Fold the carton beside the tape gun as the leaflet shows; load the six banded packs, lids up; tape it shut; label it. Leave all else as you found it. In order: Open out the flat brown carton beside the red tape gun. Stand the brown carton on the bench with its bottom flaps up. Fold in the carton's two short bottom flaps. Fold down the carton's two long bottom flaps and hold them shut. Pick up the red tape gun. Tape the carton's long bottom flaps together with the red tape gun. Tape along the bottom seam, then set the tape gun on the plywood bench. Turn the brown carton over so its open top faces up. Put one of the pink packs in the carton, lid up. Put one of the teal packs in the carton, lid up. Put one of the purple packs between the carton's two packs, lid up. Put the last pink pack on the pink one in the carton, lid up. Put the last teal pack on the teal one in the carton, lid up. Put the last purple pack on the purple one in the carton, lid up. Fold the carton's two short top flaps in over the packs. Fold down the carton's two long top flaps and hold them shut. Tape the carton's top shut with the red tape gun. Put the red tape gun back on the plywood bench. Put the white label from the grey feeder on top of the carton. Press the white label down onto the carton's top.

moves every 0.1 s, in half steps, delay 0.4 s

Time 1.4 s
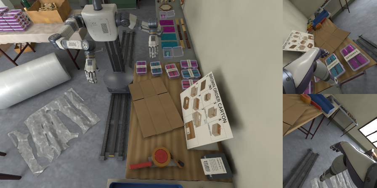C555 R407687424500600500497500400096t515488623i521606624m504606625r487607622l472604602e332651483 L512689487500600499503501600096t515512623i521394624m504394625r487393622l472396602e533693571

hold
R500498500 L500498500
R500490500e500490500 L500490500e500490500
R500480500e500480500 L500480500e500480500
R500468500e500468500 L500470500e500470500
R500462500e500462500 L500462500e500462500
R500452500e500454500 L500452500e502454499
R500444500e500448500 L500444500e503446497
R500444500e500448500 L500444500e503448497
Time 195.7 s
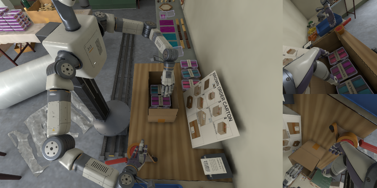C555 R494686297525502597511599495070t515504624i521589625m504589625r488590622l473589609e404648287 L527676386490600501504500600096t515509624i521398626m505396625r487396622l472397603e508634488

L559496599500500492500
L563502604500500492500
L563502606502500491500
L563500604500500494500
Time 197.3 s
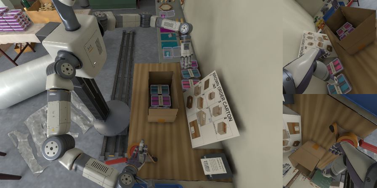C555 R494686297525502597511599495070t515504624i521589625m504589625r488590622l473589609e404648287 L568676438509600499504501600096t515509624i521398626m505396625r488396622l472397603e502633509

hold
L500500500
hold
hold
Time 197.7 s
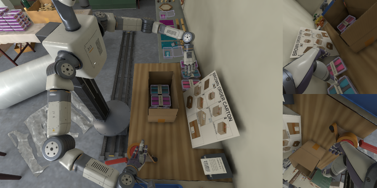C555 R494686297525502597511599495070t515504624i521589625m504589625r488590622l473589609e404648287 L574686432511599500504500600096t515509624i521398626m505396625r488396622l472397603e505637500

L499498502500498500500 B500501498
L500498506 B500502497
L498500509500498500500e496492514 B499503495
L499502511500496500500 B499504493
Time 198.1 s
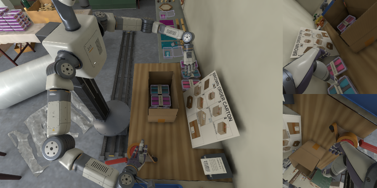C555 R494686297525502597511599495070t515504624i521589625m504589625r488590622l473589609e404648287 L574686432512599500504500600096t515509624i521398626m505396625r488396622l472397603e505637500

L498500513 B499505490
L498500515500496500500 B498506489
L499500517500494500500 B498507487
L498498521500494500500 B498508486
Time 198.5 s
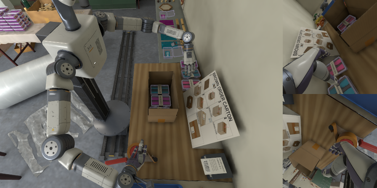C555 R493686297526502597511599495070t515504624i521589625m504589625r488590622l473589609e403648288 L574686432512599500504500600096t515509624i521398626m505396625r488396622l472397603e505636501

L499500523500494500500 B498509484
L497502526500492500500 B498510483
L497500526500492500500 B497511481
L498500528500492500500 B496511480
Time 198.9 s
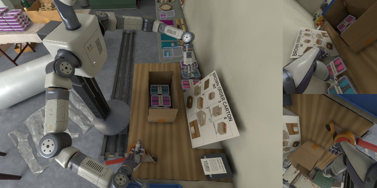C555 R489686296529502596511599495070t515504624i521589625m504589625r488590622l473589609e399648290 L574686432512599500503500600096t515509624i521398626m505396625r488396622l472397603e506636503

L498500530500492500500 B496512479
L499500532500490500500 B496512478
L501500531500490500500 B496513477
L500500534500490500500 B495513476
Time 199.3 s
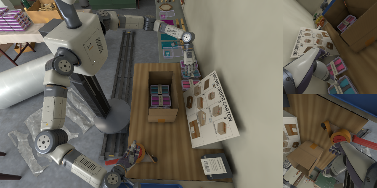C555 R482686296534502594511599494070t515504624i521589625m504589625r488590622l473589609e390648296 L574686432512599500504500600096t515509624i521398626m505396625r488396622l472397603e509636507

L500500534500490500500 B495514476
L500500534500488500500 B495514475
L502500535500488500500 B494514475
L502502535500490500500 B493513474
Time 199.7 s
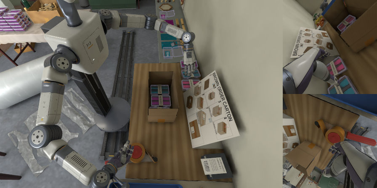C555 R474686296540502592510599493070t515504624i521589625m504589625r488590622l473589609e384648300 L574686432512599500504500600096t515509624i521398626m505396625r488396622l472397603e512636510

L503498537500490500500 B493514474
L502498535500488500500 B494514474
L505500536500488500500 B493514475
L507502536500490500500 B493513475
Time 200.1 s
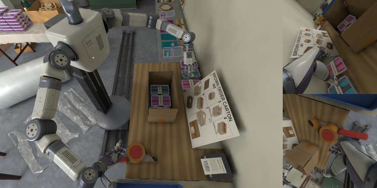C555 R463686297547502588510599493070t515504624i521589625m504589625r488590622l473589609e372648310 L574686432512599500503500600096t515509624i521398626m505396625r488396622l472397603e516635515

L504500534500490500500 B493513475
L505498532500490500500e492488528 B493512476
L505500532500490500500 B492512476
L507500531500490500500 B493511477
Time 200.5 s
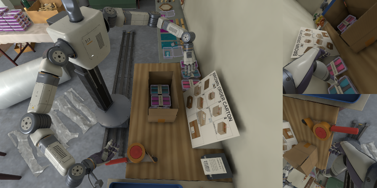C555 R454686299553502585509599492070t515504624i521589625m504589625r488590622l473589609e365648316 L574686432512599500503500600096t515509624i521398626m505396625r488396622l472397603e518635517

L505500530500490500500 B493511478
L506500527500490500500 B493510480
L508500527500492500500 B493509481
L508500527500492500500 B494508482
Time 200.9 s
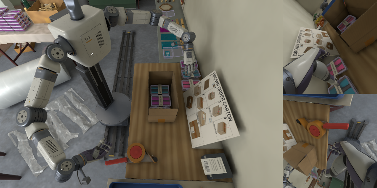C555 R443686301558502581509599491070t515504624i521589625m504589625r488590622l473589609e356648324 L574686432512599500504500600096t515509624i521398626m505396625r488396622l472397603e521633520

L505500524500494500500 B495508483
L506500519500494500500 B495507485
L505502517500494500500 B495506487
L505500515 B496505488
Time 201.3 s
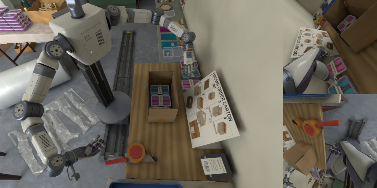C555 R433686304564502577508599491070t515504624i521589625m504589625r488590622l473589609e346648334 L574686432512599500503500600096t515509624i521398626m505396625r488396622l472397603e524632522

L505498515500496500500 B496505490
L505500511500496500500 B497504492
L503500510 B497503494
L502502506 B498502495
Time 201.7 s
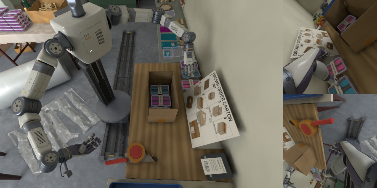C555 R427686306566502575508599491070t515504624i521589625m504589625r488590622l473589609e343648338 L574686432512599500504500600096t515509624i521398626m505396625r488396622l472397603e526632523

L499500504
hold
hold
hold
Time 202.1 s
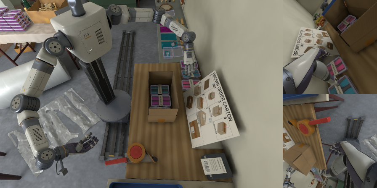C555 R423686308568502573507599490070t515504624i521589625m504589625r488590622l473589609e339648342 L574686432512599500504500600096t515509624i521398626m505396625r488396622l472397603e527631524

hold
L527528486t500502500i500497499m499499500r500498500l500499500
L555558469
L573580457
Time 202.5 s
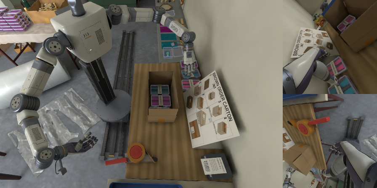C555 R423686308569502573507599490070t515504624i521589625m504589625r488590622l473589609e339648342 L574686432512599499504500600096t515509624i521398626m505396625r488396622l472397603e527631524

L574580455
L560578463
L544576472
L525572484
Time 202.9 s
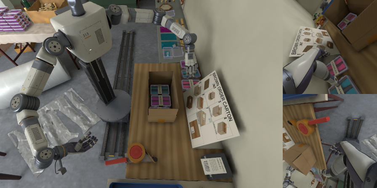C555 R423685308569502573508599490070t515504624i521589625m504589625r488590622l473589609e339648342 L578690430512599499504500600096t515511623i521397625m504396625r488395622l472397603e528634518

L514564490
L505556496
L502546499
L500530500
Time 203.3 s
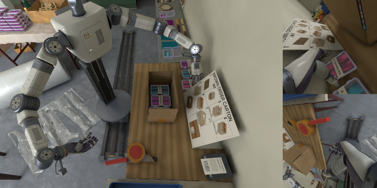C555 R423686308569502573507599490070t515504624i521589625m504589625r488590622l473589609e339648342 L591708422511599500504500600096t515511623i521396625m504396625r488394622l472398604e528644496

hold
hold
hold
Lt500486501i500511500m500512500r500511500l500510505
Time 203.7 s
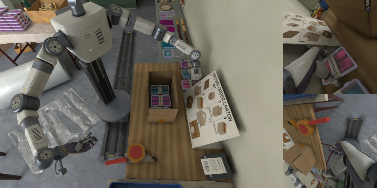C555 R423686308569502573507599490070t515504624i521589625m504589625r488590622l473589609e339648342 L592718421512599500504500600096t515511623i521396625m504396625r488394622l472398604e526648490

hold
Lt500491502i500510500m500512500r500511500l500505503
Lt500495502i500500501m500499500r500499500l500498499
Lt499488502i500503502m501500500r500501500
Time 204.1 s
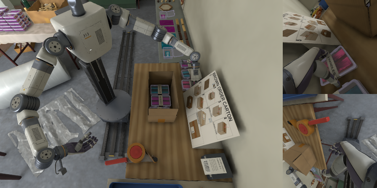C555 R423686308569502573507599490070t515504624i521589625m504589625r488590622l473589609e339648342 L592719421512599499504500600096t515510623i521398625m504398625r488396622l473400605e526648490

Lt499479503i500507502m501501500r500501500
Li500510502m501505500r500502500
Lt500480502i500513502m500507500r500503500l500501501
Lt500481502r500504501
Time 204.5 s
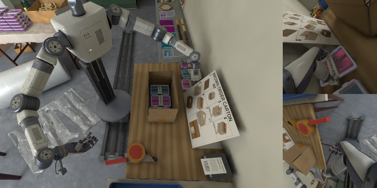C555 R423686308569502573507599490070t515504624i521589625m504589625r488590622l473589609e339648342 L592719421512599500504500600090t516507624i521402625m503403625r488403622l473405607e526648490

hold
hold
hold
L495480506
L488446514e512474561
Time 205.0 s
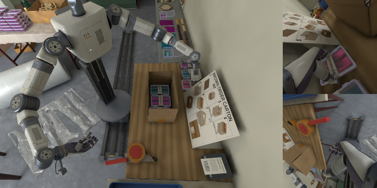C555 R423686308569502573507599490070t515504624i521589625m504589625r488590622l473589609e339648342 L592719421512599499504500600087t515504625i521402626m504402625r488402621l473405607e526648490

L478416523e513458592
L469400530t499482502r501503500e512450597
L464396534
L460394535
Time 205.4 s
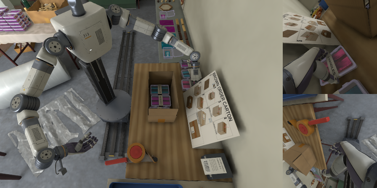C555 R423686308569502573507599490070t515504624i521589625m504589625r488590622l473589609e339648342 L591717421512599499504500600087t515504625i521402626m504402625r488402622l473407608e527647491

L457392536
L455392537
L455392537
L455394532
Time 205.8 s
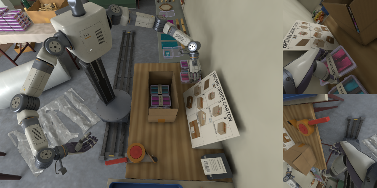C555 R423686308569502573508599490070t515504624i521589625m504589625r488590622l473589609e339648342 L585696428512599500504500600087t515504625i521402626m504402625r488402622l473407608e529637512

L454406520e489460545
L452418502e493468527
L448436480e500474508
L446452458e505490490
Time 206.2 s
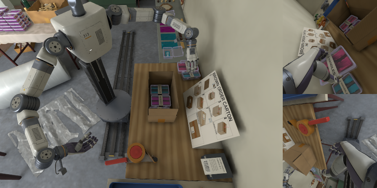C555 R423686308569502573508599490070t515504624i521589625m504589625r488590622l473589609e339648342 L577678434513599500504500600087t515504625i521402626m504402625r488402622l473407608e527630523

L443466436e512498471
L440482418e519504451
L438492404
L435494396
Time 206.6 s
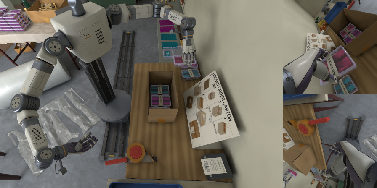C555 R423686308569502573507599490070t515504624i521589625m504589625r488590622l473589609e339648342 L566662433512599499504500600087t515504625i521402626m504402625r488402622l473407608e526623529

L435496396t499483502r500504501
L436494398
L436496398
L436496398e510498407
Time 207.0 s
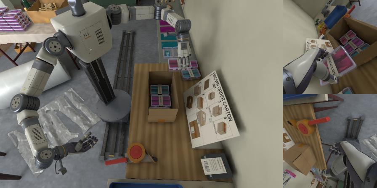C555 R423686308569502573507599490070t515504624i521589625m504589625r488590622l473589609e339648342 L556660418512599500504500600087t515504625i521402626m504402625r488402622l473407608e529624521

L435496396
L435494396
L435496396
L436498398
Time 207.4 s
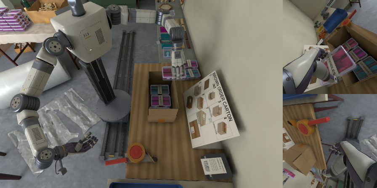C555 R423686308568502573507599490070t515504624i521589625m504589625r488590622l473589609e339648342 L542659396512599500504499600087t515504625i521402626m504402625r488402622l473407608e533626500

L449498419
L470496457
L492496488
hold
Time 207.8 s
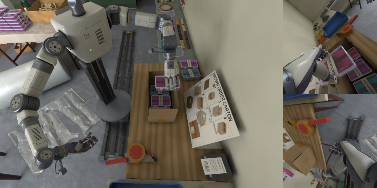C555 R423686308568502573507599490070t515504624i521589625m504589625r488590622l473589609e339648342 L531658378512599500504500600087t515504625i521402626m504402625r488402622l473407608e532626486

hold
L501540498
L500580492e495532504
L500612492e492544500
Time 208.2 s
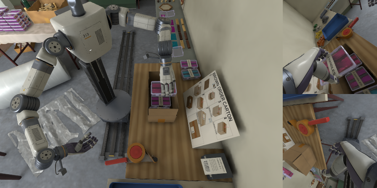C555 R423686308569502573507599490070t515504624i521589625m504589625r488590622l473589609e339648342 L526658370512599500504500600087t515504625i521402626m504402625r488402622l473407608e530626475

L500610492
L500608494
L498602492
L497596490
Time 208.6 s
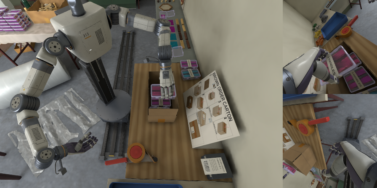C555 R423686308569502573508599490070t515504624i521589625m504589625r488590622l473589609e339648342 L526667369512599500504500600087t515504625i521402626m504402625r488402622l473407608e530629475

L498586488
L499578490
L500568492
L499554496e489518493
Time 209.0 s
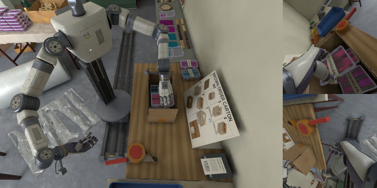C555 R423686308569502573507599490070t515504624i521589625m504589625r488590622l473589609e339648342 L526688368512599500504500600087t515504625i521402626m504402625r488402622l473407608e528638475

L499538498
L499520498
L500508500
hold
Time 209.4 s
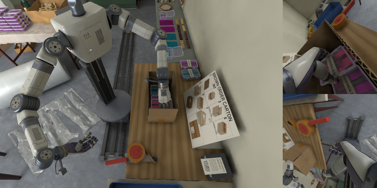C555 R423686308569502573507599490070t515504624i521589625m504589625r488590622l473589609e339648342 L526704366511599500504500600087t515504625i521402626m504402625r488402622l473407608e524646472

hold
Lt500492501i500506501m500503500r500502500l500499500
Lt500501500i500501500m500501500r500501500l500499500
Lt500502500i500498500m500498500r500498500l500498499
Li500497500m500497500r500497500l500498499
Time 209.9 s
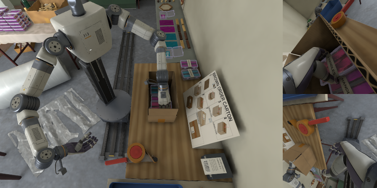C555 R423686308569502573507599490070t515504624i521589625m504589625r488590622l473589609e339648342 L526707366512599499504500600088t515505625i521402626m504402625r488402622l473406608e523647472

hold
Lt500499500
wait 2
L501476504
L502434512i500501500
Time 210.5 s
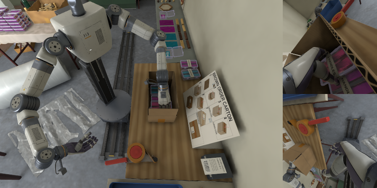C555 R423686308569502573507599490070t515504624i521589625m504589625r488590622l473589609e339648342 L526707366512599500504500600094t515508624i521399626m504399625r488400622l473407608e523647472

L502396520t500499500
L501380523t500500501i500499500m500498500r500499500l499493497
L502382527500498500500t500501500r500498500e526442524
L506388527l499493497
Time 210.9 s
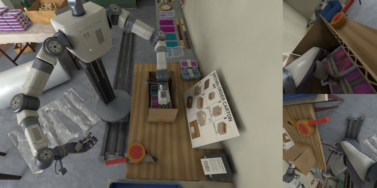C555 R423686308569502573507599490070t515504624i521589625m504589625r488590622l473589609e339648342 L526702367512599500504500600093t515507624i521399626m504399625r488400622l473407608e524645473

L513404536t500501500
L523418547502498499500
L535442562
L550464577502496501500
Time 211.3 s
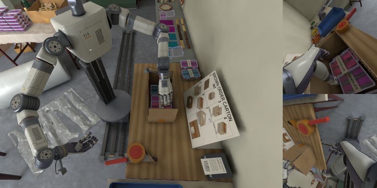C555 R423686308569502573508599490070t515504624i521589625m504589625r488590622l473589609e339648342 L526682371512599499503500600095t515508624i521398625m504398625r488398622l473401605e528638477

L560482588
L566494595501496502500
L569498598500496500500
L570500600502496499500e494484592
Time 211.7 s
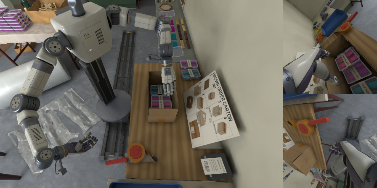C555 R423686308569502573508599490070t515504624i521589625m504589625r488590622l473589609e339648342 L531668381513599500502500600095t515508624i521398626m504398625r488398622l472399604e531630485

L570500600502496499500
L570500600
L570502600502496501500
L569502598502496501500
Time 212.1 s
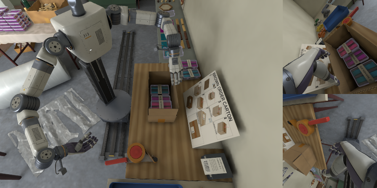C555 R423686308569502573508599490070t515504624i521589625m504589625r488590622l473589609e339648342 L544666399512599500499500600095t515508624i521398626m504398625r488398622l472399604e532629502

L569502598502496499500
L569504596502496499500
L567512591502496499500
L564524581
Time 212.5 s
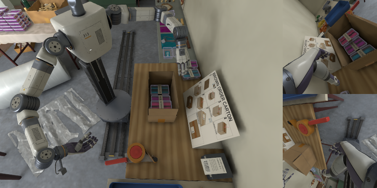C555 R423686308569502573508599490070t515504624i521589625m504589625r488590622l473589609e339648342 L559666421512599502497498600095t515508624i521398626m504398625r488398622l472399604e529626521

L563542571502496499500
L561558557
L559576545500496500500e501514496
L556590533500496500500e506520484
